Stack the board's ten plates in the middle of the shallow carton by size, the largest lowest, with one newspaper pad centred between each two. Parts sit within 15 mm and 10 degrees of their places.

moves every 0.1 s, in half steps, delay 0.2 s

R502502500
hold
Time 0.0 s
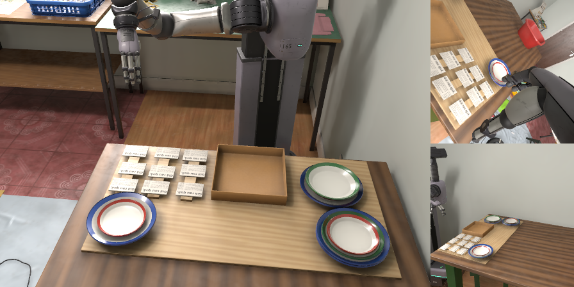C539 R449632496500600499515499401081t513490603i518589604m503590605r489590602e459632577

Ri501500500r500491501
Rm501500500r500464495
Ri502500500m502500500r502446473
Rr502457456
Rr502480460
hold
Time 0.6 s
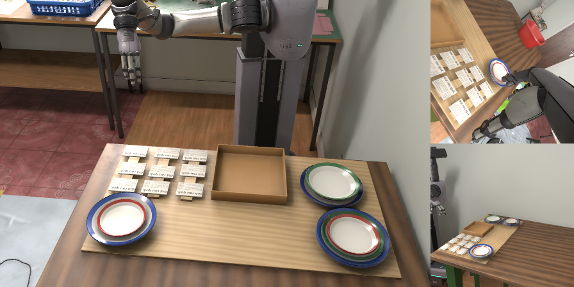C539 R449632496500600499515499401081t513490603i519589604m504590605r489554596e459632577

hold
Rt500501500i500499500m500499500r500500498
R502498500t500509501i500488501m500491500r500500499
Rt500512501i500485501m500488500
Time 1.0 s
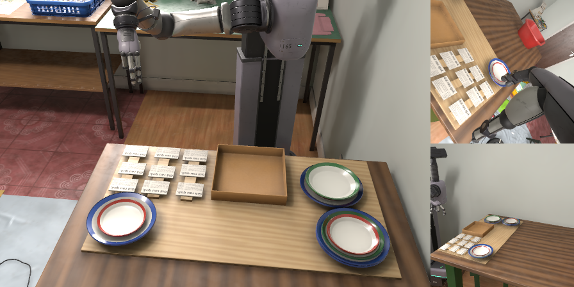C539 R449632496500600499515499401081t513489603i520589604m505590605r491534557e459632577

Rt500515501i500487500m500488500
Rt500513500i500489500m500488500
R502500502t500513500i500488500m500488500
Rt500513500i500488500m500488500
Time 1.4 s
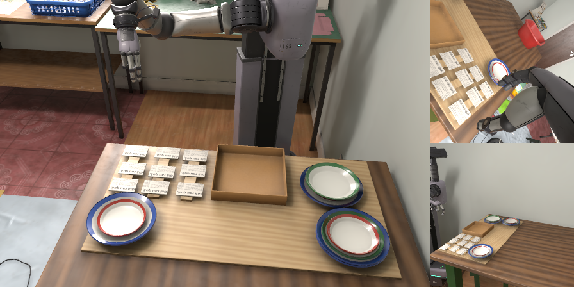C539 R449632496500600499515499401059t513503605i520573605m505577605r491534556e459632576

Rt500512500i500488500m500488500
Rt500510500i500495500m500488500
Rt500503500i500495500m500495500
Rt500503500m500496500
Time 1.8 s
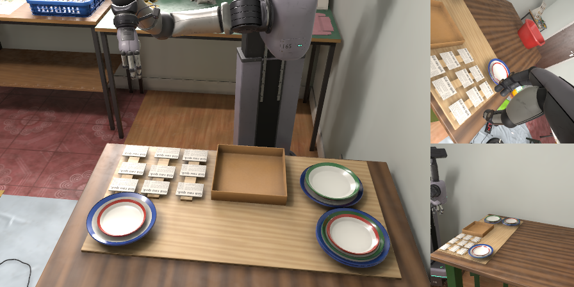C539 R449631496500600499515499401030t513518605i520559605m505562605r491534556e459632576

R504502499t500503499i500496499m500498499r500500499
Rt501513496i499493498m500493497r500500498
Rt500504499i500498499m500498499r500500499
Rt501509498i500496499m500496499r500500499
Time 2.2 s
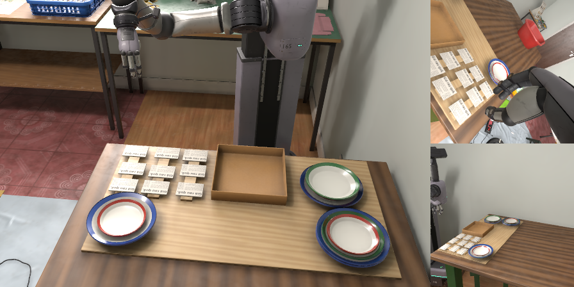C539 R449631496500600499515499401020t513523604i520555605m505556605r491534555e459632576

Rt499494502i501504501m500503502r500500501
hold
hold
R502498500
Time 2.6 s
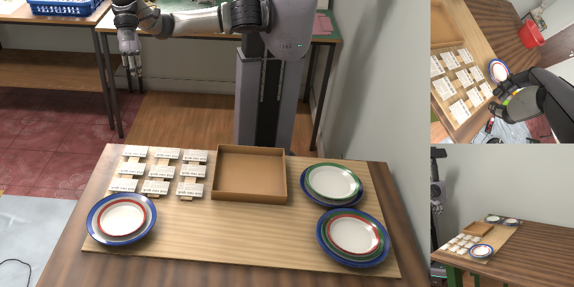C539 R449631496500600499515499401013t513528603i520553604m505554605r491534555e459632576

R502486500e500484500
R502466500e500466500
R502448500e500450498
R502440502e499444496
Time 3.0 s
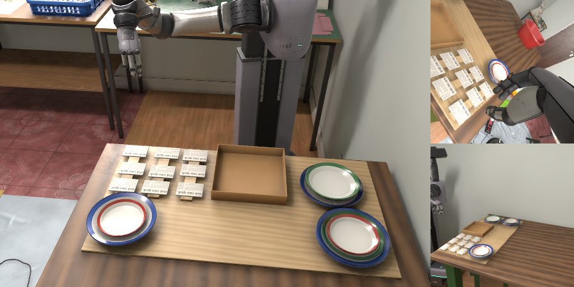C539 R449630496500600499515499401020t512523604i520555605m505556605r491534555e459631576

R502442502e499446496
R502450500e500450498
R502458500e500454502
R502472500e501462506
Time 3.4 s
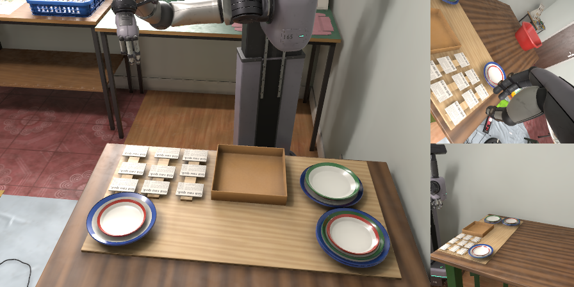C539 R449620496500600499515499401020t512523604i520555605m505556605r491534555e459623576

hold
hold
hold
hold
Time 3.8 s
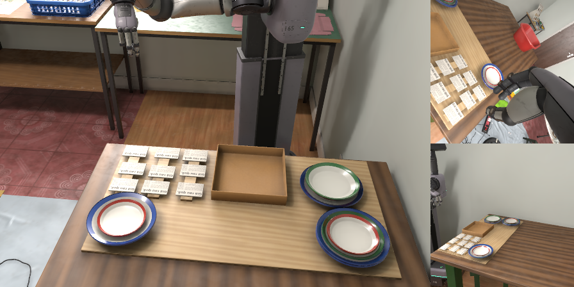C539 R449616496500600499515499401020t512523604i520555605m505556605r491534555e459616576

R504500499
R507500495
R515504481498498500500
R527508462496494503500
R544514441494490503500
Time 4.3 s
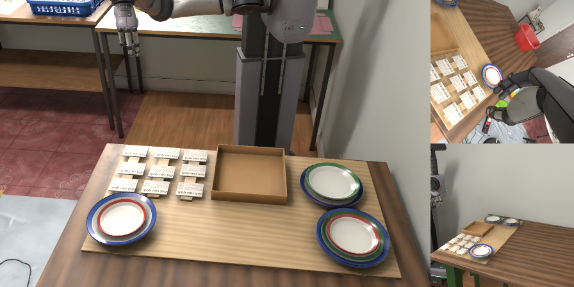C539 R450616496500600499515499401020t512523604i520555605m505556605r491534555e459616576

R562520421493488503500
R579526405490484502500
R600534393488482502500
R617544388486478503500
